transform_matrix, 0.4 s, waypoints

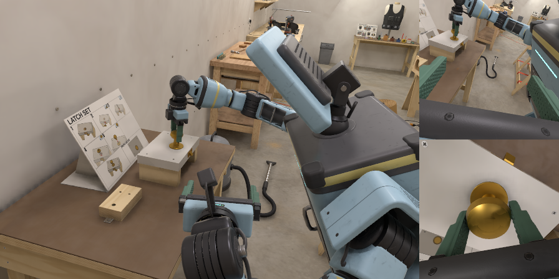R 549 -475 158, 2 0 -100, -49 87 -1, 53. L 359 211 365, -3 -99 -12, -100 3 4, 110. Camera 370 772 724, 3 -91 -41, -99 -7 7
right matrix: -0.873 -0.487 0.021 0.549 -0.487 0.873 0.000 -0.475 -0.018 -0.011 -1.000 0.158; gripper: 0.053
left matrix: 0.032 -0.999 -0.030 0.359 -0.118 0.026 -0.993 0.211 0.993 0.035 -0.117 0.365; gripper: 0.110

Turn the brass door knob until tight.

right matrix: -0.929 0.369 0.013 0.545 0.369 0.929 0.005 -0.475 -0.011 0.010 -1.000 0.158; gripper: 0.047
left matrix: 0.031 -0.999 -0.028 0.358 -0.118 0.024 -0.993 0.211 0.993 0.034 -0.117 0.365
